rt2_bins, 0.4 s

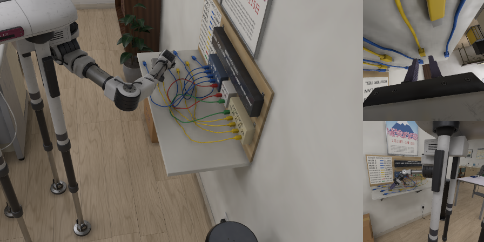R 719 -19 836, 31 64 -70, -90 43 0, 27. Base. Camera -211 -1331 1988, 47 55 -69, 81 -58 8

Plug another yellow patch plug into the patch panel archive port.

0 129 130 117 127 128 128 193 128 128 128
